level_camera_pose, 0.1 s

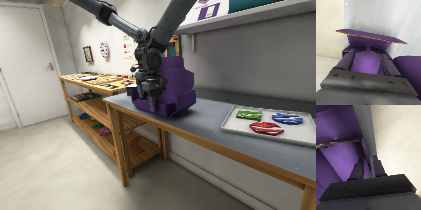R -29 242 702, 0 100 0, -77 0 -64, 30. L -76 211 856, 0 100 0, 74 0 67, 76. Base. Camera 1083, -3 31 95, 100 9 0
R493560425500600500423500436030 L481553464500600500574500567076 B500500500

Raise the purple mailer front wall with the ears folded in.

L481555464498600499574502567076
